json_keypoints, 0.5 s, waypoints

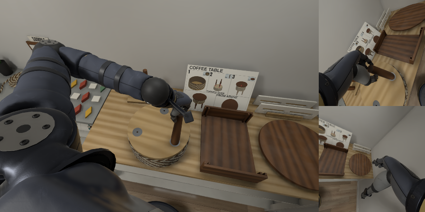R 442 -303 1451, 0 0 -100, 100 0 0, 96, tips 15 -12 123, 21 106 124, 4 106 125, -13 107 122, -28 104 102. L 418 183 1166, 0 0 -100, -98 18 0, 18, tips 15 -23 124, 15 -70 126, 7 -43 74, -10 -40 66, -21 -39 60. Base. Head 37 52. Camera 110 46 1643, 49 37 -78, 60 -80 0
{"right": {"points": [441.9, -302.6, 1570.5, 383.8, -302.6, 1450.6, 499.8, -302.7, 1450.5], "thumb": [14.9, -12.1, 123.1], "index": [21.1, 105.6, 124.2], "middle": [4.0, 106.3, 125.3], "ring": [-12.5, 106.7, 121.6], "little": [-28.1, 104.4, 102.2]}, "left": {"points": [418.3, 183.2, 1286.3, 399.0, 186.3, 1166.4, 436.6, 179.4, 1166.2], "thumb": [14.8, -23.2, 124.2], "index": [15.1, -69.9, 125.6], "middle": [6.7, -43.0, 73.9], "ring": [-9.8, -39.8, 66.0], "little": [-21.0, -38.8, 59.7]}, "base": [0.0, 0.0, 0.000], "head": [0.648, 0.901]}

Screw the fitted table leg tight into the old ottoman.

{"right": {"points": [442.2, -303.2, 1570.4, 384.2, -303.2, 1450.4, 500.2, -303.2, 1450.3], "thumb": [14.9, -12.0, 123.1]}, "left": {"points": [417.9, 182.3, 1285.8, 408.7, 185.6, 1165.7, 427.8, 179.5, 1165.8], "thumb": [17.9, -54.7, 114.1], "index": [19.8, -38.3, 114.1], "middle": [6.6, -43.1, 71.0], "ring": [-9.8, -39.9, 63.0], "little": [-20.5, -38.8, 57.1]}, "head": [0.647, 0.901]}
